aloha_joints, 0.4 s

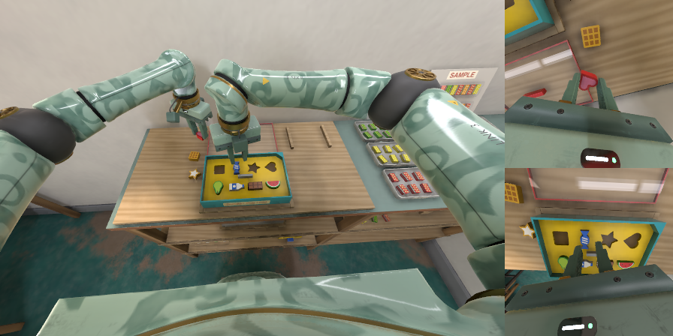R joints 95 10 -89 94 -130 109 33, 454 15 106, 0 0 -100, 26 -97 0, 25. L joints 89 22 -82 69 114 -109 50, 597 146 74, 1 1 -100, 53 85 1, 32. Torso joints 285. Base. Camera 159 -4 488, 56 -4 -83, -7 -100 0
[1.545, 0.387, -1.434, 1.205, 1.982, -1.902, 0.864, 0.29, 1.651, 0.182, -1.559, 1.639, -2.274, 1.908, 0.583, 0.23, 0.285, 0.000, 0.000, 0.000]

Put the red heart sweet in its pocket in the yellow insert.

[1.564, 0.283, -1.409, 1.383, 2.059, -2.027, 0.566, 0.24, 1.742, 0.498, -1.537, 1.872, -2.197, 1.953, 0.478, 0.23, 0.285, 0.000, 0.000, 0.000]
